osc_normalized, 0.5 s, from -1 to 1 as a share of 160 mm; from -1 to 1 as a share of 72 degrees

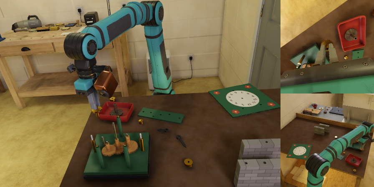R 707 -172 1018, 0 0 -100, -98 18 0, 11. Base. Camera 1335 164 1453, -83 -21 -51, -19 98 -10

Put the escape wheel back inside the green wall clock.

[0.573, 0.291, 0.263, 0.000, 0.001, 0.066, 0.99, 0.000, 0.000, 0.000]
